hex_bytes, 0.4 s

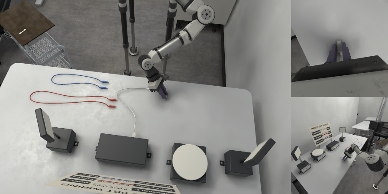R 118 1070 558, 47 79 -38, -41 -19 -89, 17. Base. Camera 1089, 1 89 45, 100 -1 0

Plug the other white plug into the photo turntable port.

7EB82181B9D57F2954D88800800800
